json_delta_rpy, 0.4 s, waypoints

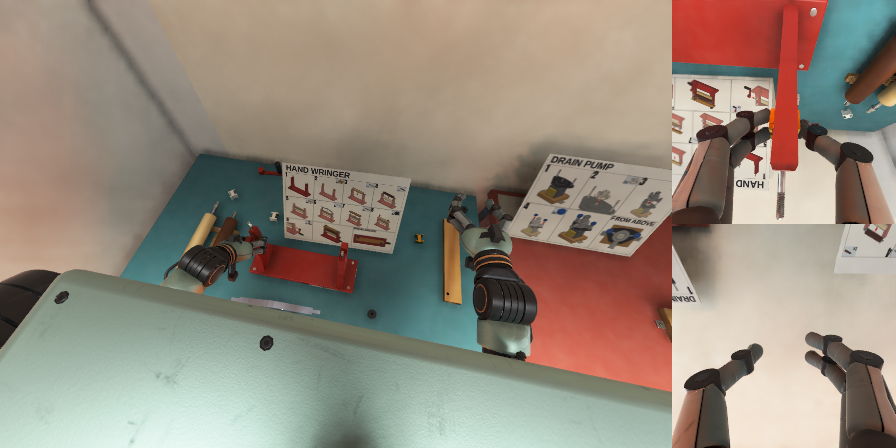R 480 -241 398, 98 2 -19, -3 100 -6, 46, tips 0 -32 146, 12 31 147, -12 31 147. L 380 323 181, 63 -1 -77, 1 100 -1, 25, tips 0 21 145, 12 -20 146, -12 -21 146. Base. Camera 114 13 860, 48 9 -87, 19 -98 0

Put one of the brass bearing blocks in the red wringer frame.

{"right": {"position": {"x": 0.9, "y": 0.2, "z": -0.3}, "rotation": {"roll": 0.0, "pitch": 0.1, "yaw": 0.0}, "thumb": {"thumb_x": 0.0, "thumb_y": -0.7, "thumb_z": 0.1}, "index": {"index_x": 0.0, "index_y": 0.5, "index_z": 0.2}, "middle": {"middle_x": 0.0, "middle_y": 0.5, "middle_z": 0.2}}, "left": {"position": {"x": 0.0, "y": 0.0, "z": -46.0}, "rotation": {"roll": 0.0, "pitch": -0.2, "yaw": 0.1}, "grip": 0.09, "thumb": {"thumb_x": 0.0, "thumb_y": -14.9, "thumb_z": -5.3}, "index": {"index_x": 0.0, "index_y": 10.9, "index_z": -3.2}, "middle": {"middle_x": 0.0, "middle_y": 11.1, "middle_z": -3.5}}, "base": {"forward": 0.1, "left": 0.2, "turn_left": 0.0}}
